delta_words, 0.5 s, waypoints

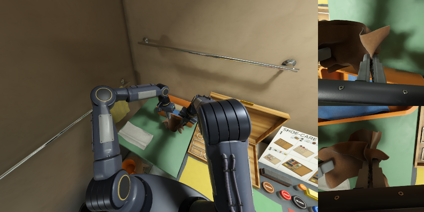R 158 592 429, -24 96 14, 83 28 -48, 5. L 69 594 478, 23 96 -13, -83 27 48, 4. Base. Head 15 45. Camera 735, 0 71 70, 100 0 0

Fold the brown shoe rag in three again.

R right 0 tipaway 0 close 5 L right 0 tipaway 0 close 4 B500500500 E501500
